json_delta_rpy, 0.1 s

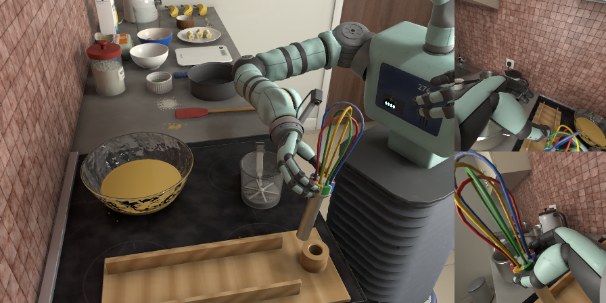R 541 136 213, -17 91 -39, 96 24 16, 35, tips 12 14 105, 18 60 105, 3 63 105. L 501 252 427, 26 -80 -54, -94 -34 5, 53, tips 13 -7 104, 18 -72 105, 3 -72 105. Base. Camera 953 483 657, -44 -68 -59, -84 55 0

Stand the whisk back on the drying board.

{"right": {"position": {"x": -0.9, "y": 2.2, "z": -5.3}, "rotation": {"roll": 0.6, "pitch": 2.4, "yaw": 0.7}, "grip": 0.26}, "left": {"grip": 0.66}}
